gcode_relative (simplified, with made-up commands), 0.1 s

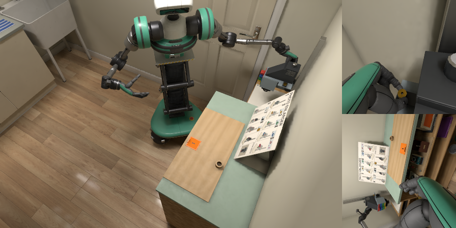R 346 -250 1103, -22 96 16, 71 27 -65, 96, tips 15 -12 123, 21 106 124, 4 106 125, -13 107 122, -28 104 102. L 273 784 956, 49 0 -87, -5 -100 -4, 6, tips 16 -32 125, 15 -61 126, 7 -45 63, -10 -43 56, -22 -42 51. Base. Camera 1292 -201 2064, -59 7 -81, 17 98 -4

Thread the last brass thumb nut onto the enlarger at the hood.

T2 G91 G1 X0.3 Y0.2 Z-0.4 A0.0 B0.0 C-3.7 S0.0
